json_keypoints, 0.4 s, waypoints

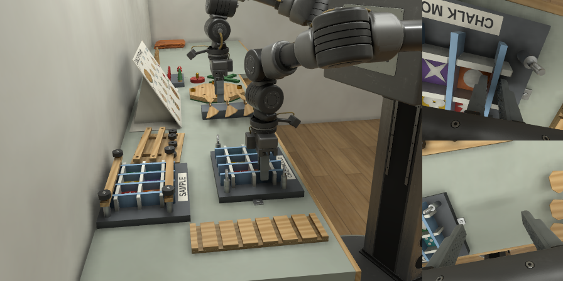R 440 -310 923, 0 0 -100, -34 -94 0, 85. L 483 40 806, 0 1 -100, 34 94 1, 17. Base. Camera 982 857 1304, -37 -85 -39, -91 41 -4
{"right": {"points": [439.9, -310.0, 1043.1, 457.7, -260.7, 923.2, 422.4, -359.1, 923.1]}, "left": {"points": [482.3, 39.0, 925.6, 488.9, 57.2, 805.8, 476.4, 22.3, 805.5]}, "base": [0.0, 0.0, 0.000]}

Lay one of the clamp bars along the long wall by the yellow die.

{"right": {"points": [505.6, -311.1, 1026.2, 510.4, -283.4, 906.4, 512.1, -337.9, 906.3]}, "left": {"points": [477.6, 63.9, 975.7, 484.3, 81.1, 855.6, 471.8, 46.1, 855.7]}}
